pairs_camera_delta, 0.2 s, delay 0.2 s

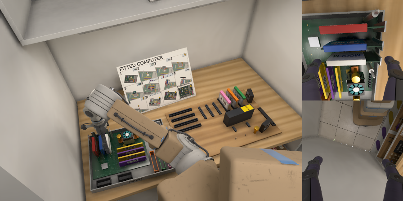R 691 302 494, 9 68 73, -53 -59 61, 126, tips 0 -74 146, 0 74 147. L -226 191 1113, 8 67 74, -23 -71 67, 126, tips 0 78 144, 0 -77 145. Base. Camera 1006, -9 -68 -73

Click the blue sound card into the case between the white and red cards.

R: position x=+0 y=+0 z=+0 | L: position x=-20 y=+6 z=+0 thumb thumb_x=+0 thumb_y=+0 thumb_z=+0 index index_x=+0 index_y=+0 index_z=+0
